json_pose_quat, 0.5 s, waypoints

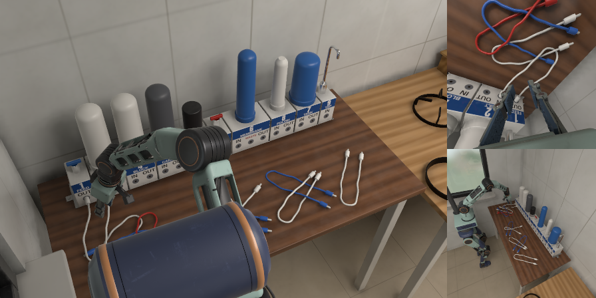R 614 204 121, 24 21 -95, -68 73 -1, 36. Base. Camera -308 193 1298, 62 -27 -74, -40 -92 -1
{"arm": {"position": [0.614, 0.204, 0.121], "rotation": [0.153, -0.364, 0.917, 0.053], "gripper": 0.036}, "base": [0.000, 0.000, 0.000]}

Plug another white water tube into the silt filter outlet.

{"arm": {"position": [0.551, 0.216, 0.122], "rotation": [0.124, -0.635, 0.756, 0.101]}}
